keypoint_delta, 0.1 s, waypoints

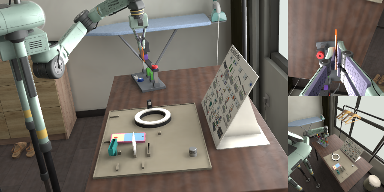R -65 454 1762, 0 100 0, -99 0 -16, 2. Base. Camera 1497, -4 38 93, 99 11 0

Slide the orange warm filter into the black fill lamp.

R500474644496499501505499501 B500500500
